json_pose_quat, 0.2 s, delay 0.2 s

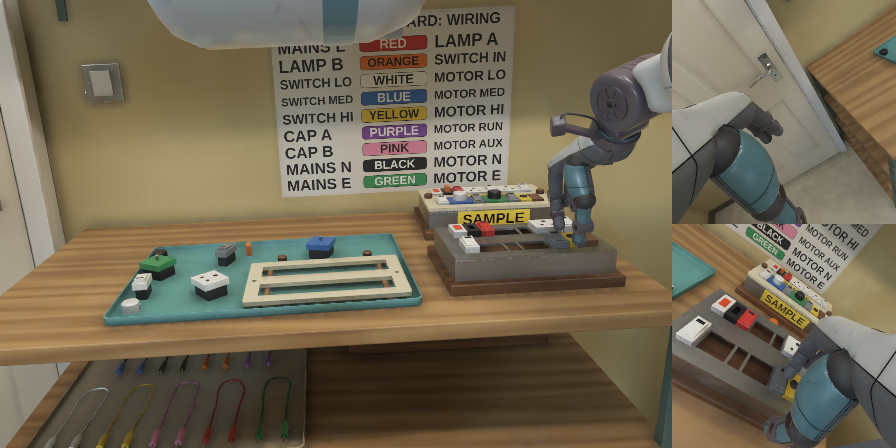R 622 -588 103, 1 -1 -100, 100 -1 1, 36, tips 22 19 153, 21 97 155, 8 54 92. L 461 575 291, 0 0 -100, -100 0 0, 119, tips 21 14 152, 30 -130 154, 6 -130 154. Base. Camera -235 -196 396, 95 -2 -30, -3 -100 -4
{"right": {"position": [0.622, -0.588, 0.103], "rotation": [0.007, 0.711, 0.704, 0.001], "gripper": 0.036, "thumb": [0.022, 0.019, 0.153], "index": [0.021, 0.097, 0.155], "middle": [0.008, 0.054, 0.092]}, "left": {"position": [0.461, 0.575, 0.291], "rotation": [0.000, -0.707, 0.707, 0.003], "gripper": 0.119, "thumb": [0.021, 0.014, 0.152], "index": [0.030, -0.130, 0.154], "middle": [0.006, -0.130, 0.154]}, "base": [0.000, 0.000, 0.000]}

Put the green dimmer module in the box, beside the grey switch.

{"right": {"position": [0.623, -0.578, 0.111], "rotation": [0.004, 0.714, 0.701, -0.001], "gripper": 0.037, "index": [0.021, 0.096, 0.155], "middle": [0.008, 0.054, 0.093]}, "left": {"position": [0.460, 0.575, 0.291]}}
